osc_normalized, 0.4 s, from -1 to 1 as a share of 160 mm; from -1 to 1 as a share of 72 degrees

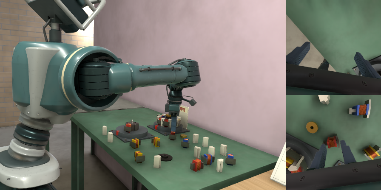R 560 -92 882, 2 -1 -100, -81 -59 -1, 35. L 417 369 951, 0 -1 -100, 56 -83 1, 110. Base. Camera -286 -784 1206, 67 73 -16, 74 -67 5

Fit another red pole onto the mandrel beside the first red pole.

[0.011, 0.028, -0.073, 0.000, 0.000, 0.007, 0.36, 0.000, 0.000, 0.000, 0.000, 0.000, 0.000, -1.00, 0.000, 0.000, 0.000]
